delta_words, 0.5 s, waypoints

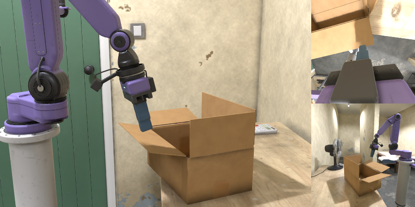R -29 235 807, 23 97 3, 32 -5 -95, 0. Camera 450, 0 22 98, 100 1 0

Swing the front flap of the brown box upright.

R left 104 down 36 away 128 tipnear 23 cw 2 tipright 5
